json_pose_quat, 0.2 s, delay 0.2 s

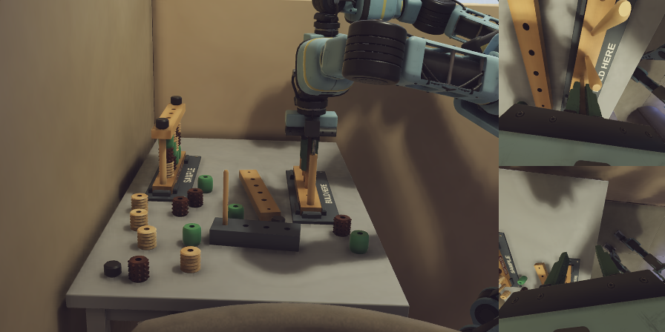R 605 -21 222, 0 1 -100, -65 -76 -1, 50. L 481 297 84, 0 0 -100, -85 -52 0, 9. Base. Camera -84 1475 504, 50 -81 -31, -85 -53 3
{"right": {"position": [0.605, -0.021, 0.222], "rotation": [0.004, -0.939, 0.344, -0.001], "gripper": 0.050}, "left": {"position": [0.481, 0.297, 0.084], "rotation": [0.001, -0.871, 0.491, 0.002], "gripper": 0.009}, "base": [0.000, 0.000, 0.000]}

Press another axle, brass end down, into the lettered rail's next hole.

{"right": {"position": [0.606, -0.020, 0.221], "rotation": [0.003, -0.939, 0.344, 0.000]}, "left": {"position": [0.481, 0.297, 0.075], "rotation": [-0.001, -0.872, 0.490, 0.002], "gripper": 0.000}}
